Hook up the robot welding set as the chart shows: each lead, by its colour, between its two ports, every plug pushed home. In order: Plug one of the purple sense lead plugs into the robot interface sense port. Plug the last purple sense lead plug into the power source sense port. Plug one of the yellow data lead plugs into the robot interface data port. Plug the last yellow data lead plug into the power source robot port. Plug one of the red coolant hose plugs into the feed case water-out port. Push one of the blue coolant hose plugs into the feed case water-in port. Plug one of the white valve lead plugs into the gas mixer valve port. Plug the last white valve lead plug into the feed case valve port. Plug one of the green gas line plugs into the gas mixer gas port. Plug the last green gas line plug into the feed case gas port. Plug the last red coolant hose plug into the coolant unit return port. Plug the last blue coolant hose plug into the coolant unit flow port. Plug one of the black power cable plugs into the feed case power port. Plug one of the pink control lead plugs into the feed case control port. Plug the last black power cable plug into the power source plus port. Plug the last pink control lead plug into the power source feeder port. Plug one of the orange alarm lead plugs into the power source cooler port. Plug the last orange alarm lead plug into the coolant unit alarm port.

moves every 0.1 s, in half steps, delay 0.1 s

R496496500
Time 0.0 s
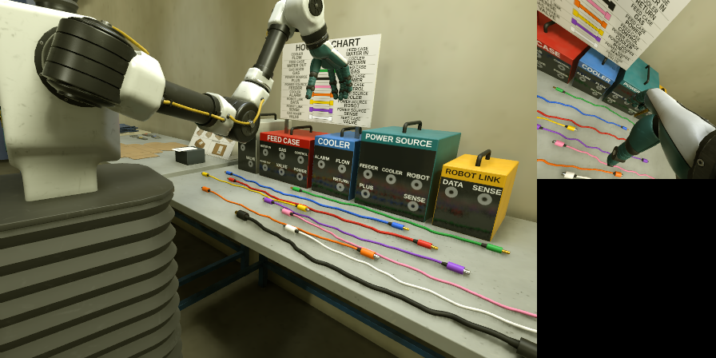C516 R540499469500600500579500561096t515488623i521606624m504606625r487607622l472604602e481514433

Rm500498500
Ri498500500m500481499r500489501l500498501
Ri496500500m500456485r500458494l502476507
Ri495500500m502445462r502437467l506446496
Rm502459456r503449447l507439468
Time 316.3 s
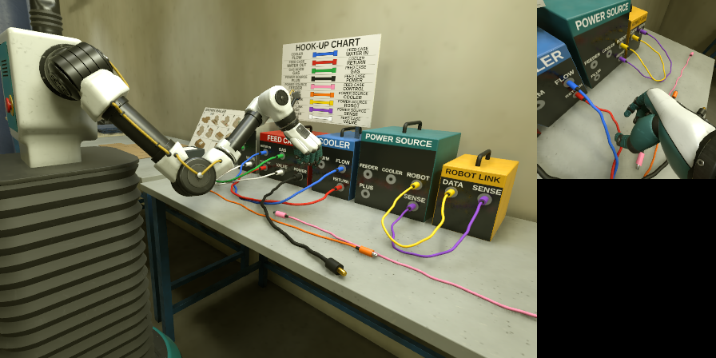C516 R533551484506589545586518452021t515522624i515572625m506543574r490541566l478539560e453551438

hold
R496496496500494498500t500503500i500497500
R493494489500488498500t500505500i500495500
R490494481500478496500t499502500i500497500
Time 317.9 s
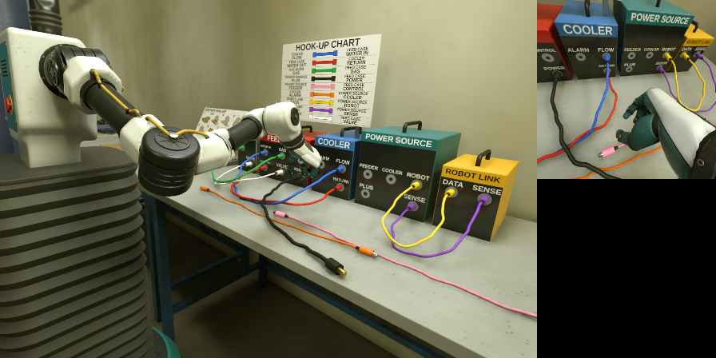C516 R525558468480589541596508527012t515528625i515566625m506544574r490540566l479539559e457528383

R494526485501458494500
R493528487501460494500
R495530491501460494500
R495532493501460494500
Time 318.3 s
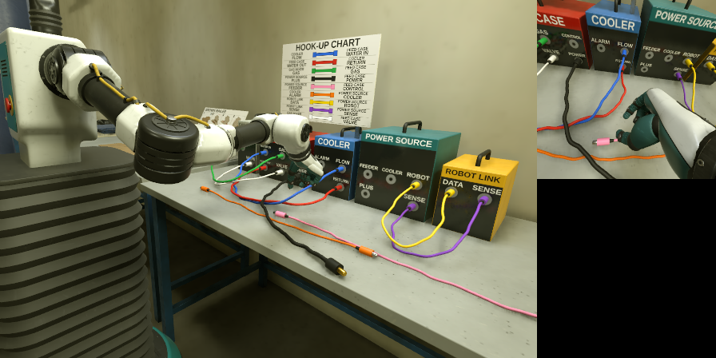C516 R524564465473589536585505552012t515528625i515566625m506544574r490540566l479539559e457521379

R496532496501458494500
R496532498501460494500
R496532500501462494500
R496528500500470496500
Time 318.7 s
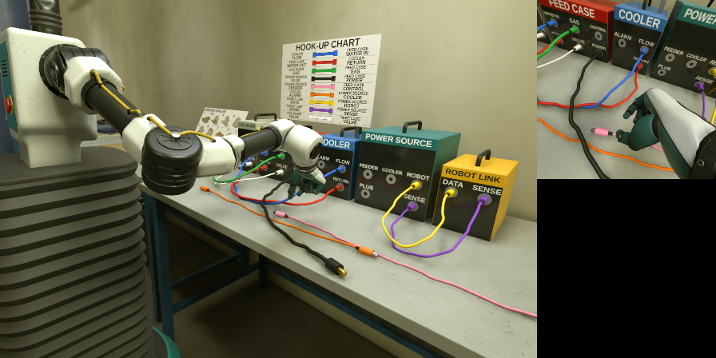C516 R523571464468590528568501573012t515528625i515566625m506544574r490540566l479539559e458528384

R496520500500480498500
hold
R498500502500496498500
hold
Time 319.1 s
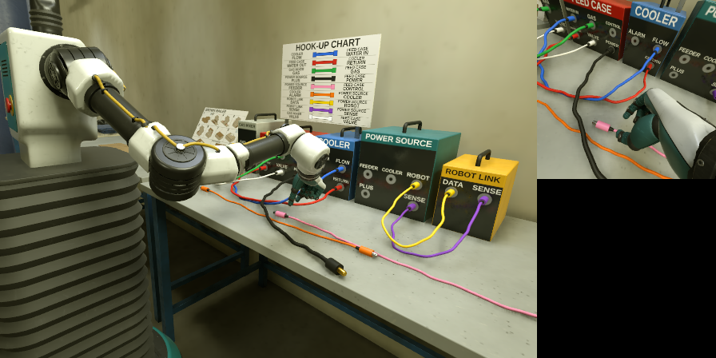C516 R523575464466591525559500581012t515528625i515566625m506544574r490540566l479539559e458533389

R498496500500500500500
hold
R494500501502500502500
R489508507505500507500
R480522514511500513500
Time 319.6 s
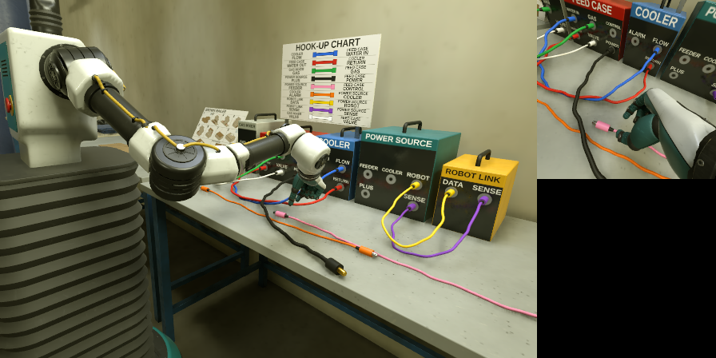C516 R523575464465590525559500581012t515528625i515566625m506544574r490540566l479539559e458533389

R474532519516500522500
R471540521515500524500
R474540517514500520500
R482536512511500513500
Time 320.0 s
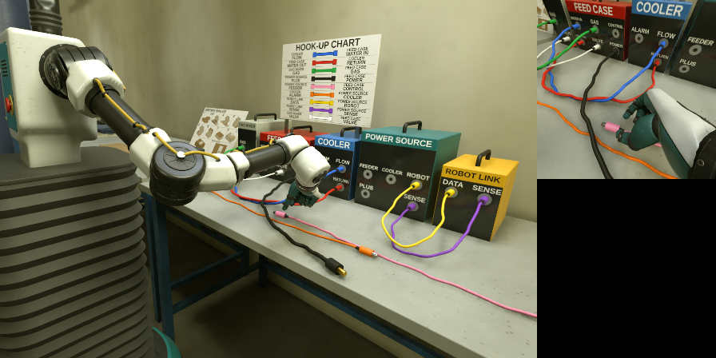C516 R519581467455583532559500581012t515528625i515566625m506544574r490540566l479539559e457537393

R489532505
R496526502
R496520500
R498510500
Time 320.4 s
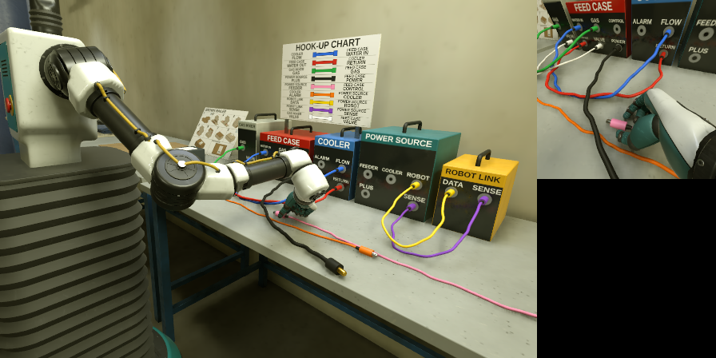C516 R516588469450578536558500581012t515528625i515566625m506544574r490540566l479539559e456541396

hold
Rt498499500
hold
Rt498505500i499497500
hold
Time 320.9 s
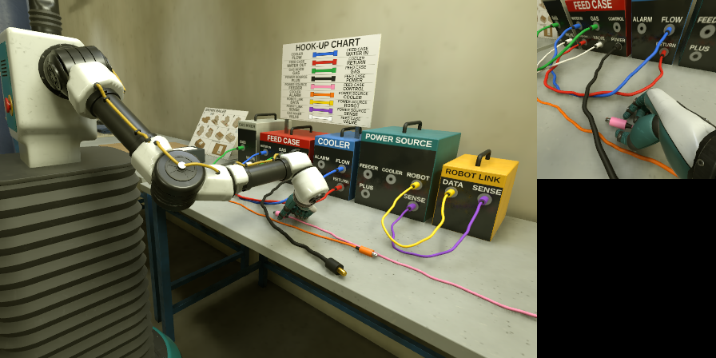C516 R517589469450578536558500581012t517528624i516566625m506544574r490540566l479539559e456542397

Ri500496500
R496504500t498506500i500495500
hold
Rt498506499i500495500
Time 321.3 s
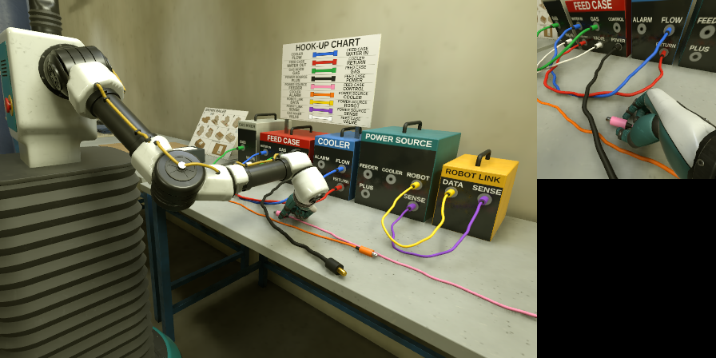C516 R517589469450578536558500581007t517532625i516564625m506543574r490540566l479539559e456542397

Rt499508497i501492498r500500499
Rt500521492i503479492m500500497r500500497l500500498
Rt503532485i506468484
Rt503534483i507466482m500500497r500500497l501500497
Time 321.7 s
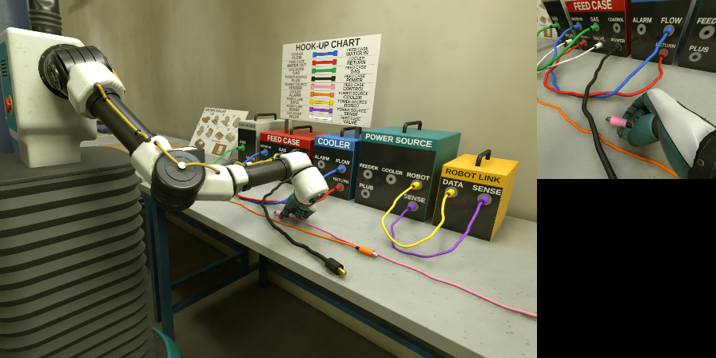C516 R517589469450578537559499581003t517535624i516562626m506544573r490540565l479539559e456542397

Rt503535482i507466482m500500497r500500497
Rt503534483m500500497l501501497
Rm500500497r500500497
Rm500500497l500500498
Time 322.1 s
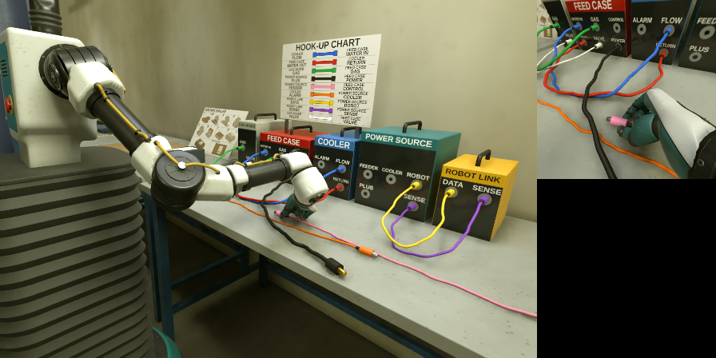C516 R517589469450578537559499581002t517536624i516562625m506544569r491540561l479540555e456542397

Rm500500497r499500497l500500498
hold
R496494498500500504500m500500497r500501498l500501498
R496484498503502510500
R498466500506508517500
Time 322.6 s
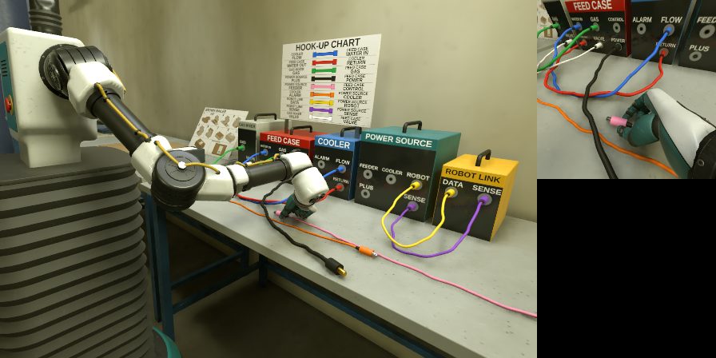C516 R516589469449578537559500581002t517536624i516561625m507544565r490540558l479540552e456541397

R500450502505516523500t502527488i505472487m500501498r499501499l500501499
R500442504503522525500t501520493i504479492r499501498
R499440506499526526500t501516495i503483494l500501499
R499440508495530524500r500501499
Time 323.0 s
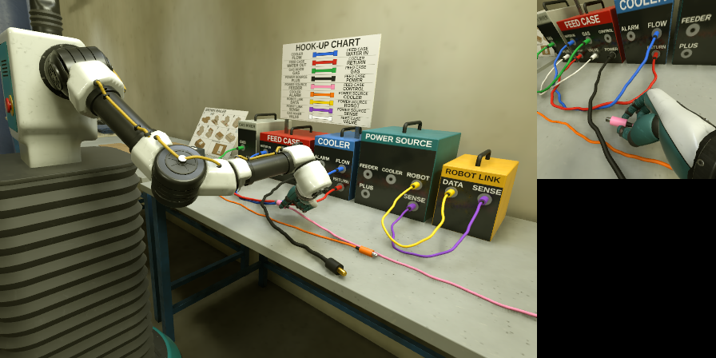C516 R517580470443568545567507574003t516535624i517562625m507545562r490542556l478541551e457538394

R499438510491532521500t501517494r500502499
R498440514488534517500
R498442518486534512500
R495446522485536506500t503519493i502482493
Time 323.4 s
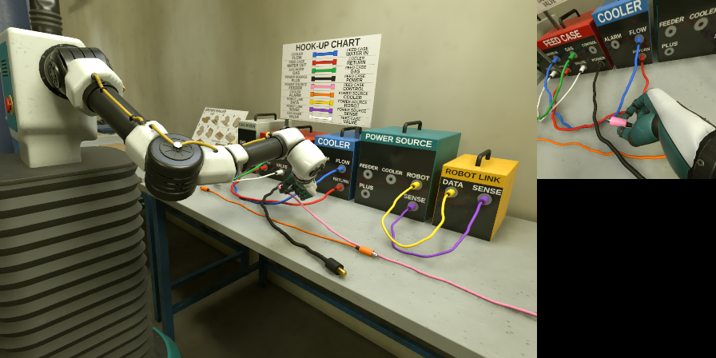C516 R517569472444564553579521558004t516535625i517562625m507545562r490543555l478542551e457532387

R495450524484536502500t503517494i502483494
R493456523484536496500
R495462524487536494500t503519493i502482493
R493468523489536491500t502517494i501483494
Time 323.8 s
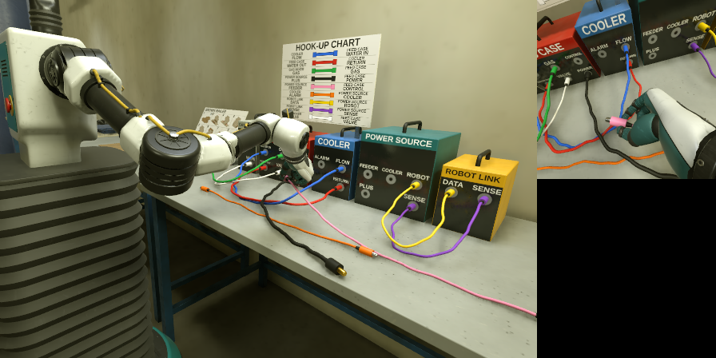C516 R517560476458570558590526535004t516535625i517562625m507545562r490543555l478542551e457528383

R493472523491536489500
R493476521496536485500t503519493i503482493
R494480519498534486500t503522491i504478491
R494486515499526488500t504526489i505475489
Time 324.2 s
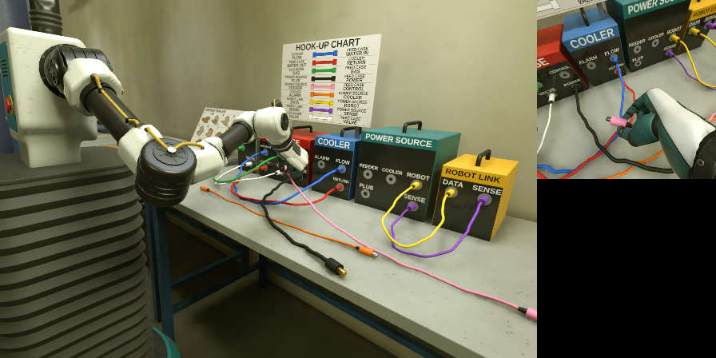C516 R517556480478575562597520511003t517535625i515562625m507545562r490543555l478542551e454534385

R497488512499518492500t503529487i505472487
R497494506t503527488i505473488
Rt502519493i503481493
Rt502516494i502483494
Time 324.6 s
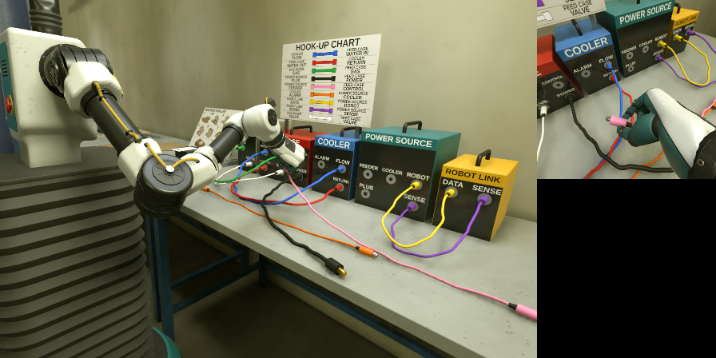C516 R517554482488576564599515501003t517535624i516562625m507545562r490543555l478542551e451542390

R498496502500500500500
hold
R498496502
B500498505
B500493519
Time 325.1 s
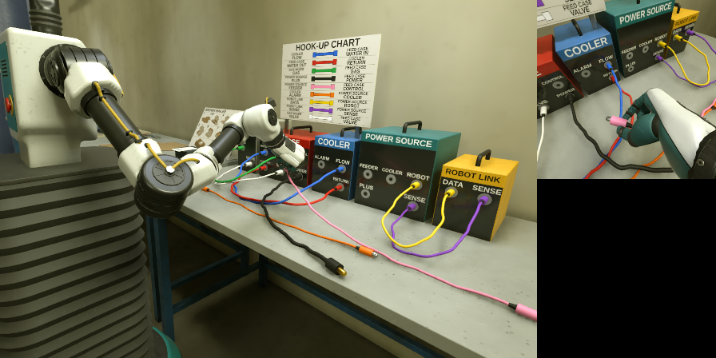C516 R517554482488576564599515501004t517535624i515562625m507545562r490543555l478542551e451543391

B500486537
B500480552
B500478557
B500480553
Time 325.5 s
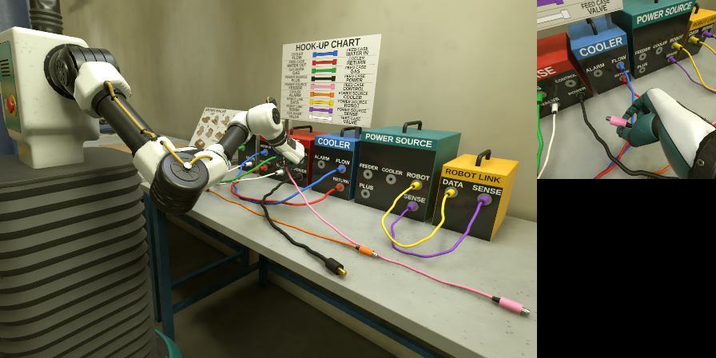C516 R517554493482576562598515510004t517535624i515562625m507545562r490543555l478542551e460542395

B500485540
B500492522
hold
hold
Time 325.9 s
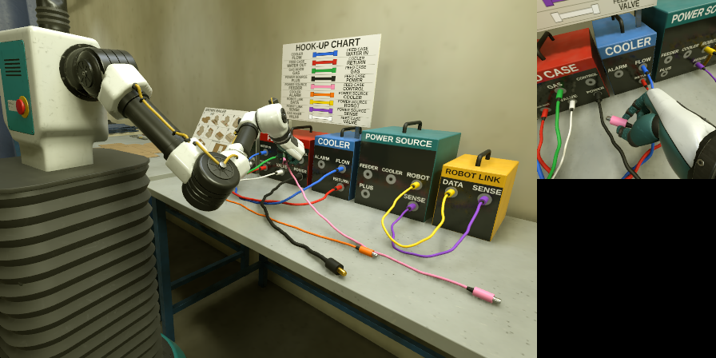C516 R517555506475576560597515521004t517535624i515562625m507545562r490543555l478542551e471543403

hold
hold
hold
hold
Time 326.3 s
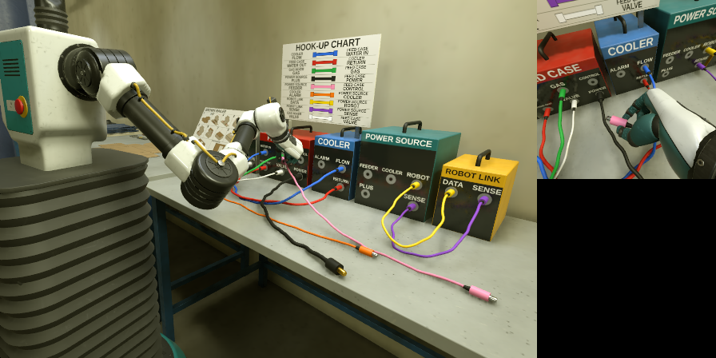C516 R516554507475576560597515521004t517535624i515562625m507545562r490543555l478542551e471543403

hold
hold
R495494505502506498500
R495492509504512498500
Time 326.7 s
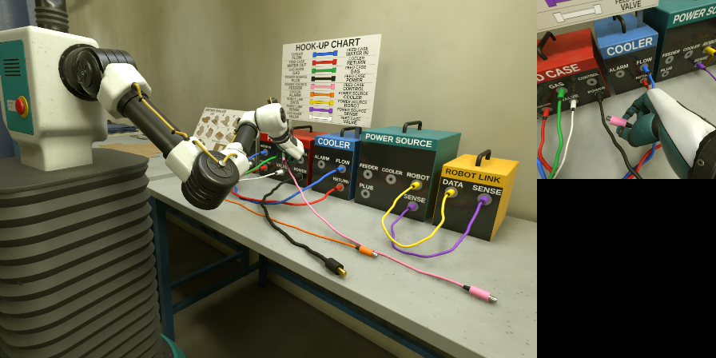C516 R517555506475576560597515521004t517535624i515562625m507545562r490543555l478542551e471542403

R494490519506520497500
R493488529511528495500t501517494
R493490541510536497500t501518493i503481493
R494494548510540501500
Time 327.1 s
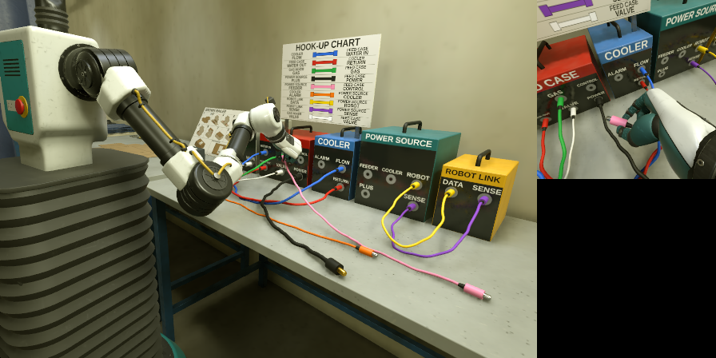C516 R516553510484574565599513510004t517535624i515562625m507545562r490543555l478542551e465551411

R496498552505542505500t501522492i504478491m500500501
R498504552503542506500t502525490i505475489
R502508553499542508500t503529488i506472487
R504512553497542508500t503532486i506469485
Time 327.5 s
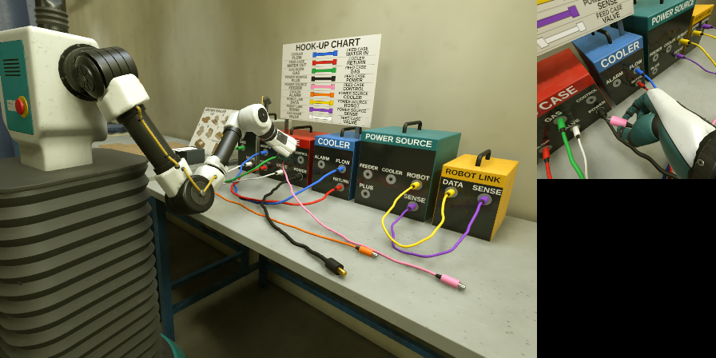C516 R517553519500570571598515484003t517535624i515561625m507545563r490543555l478542551e450563438

R508512551493542507500t504535483i507466482
R508514549491540507500
R513516546491540509500
R515518544491540509500
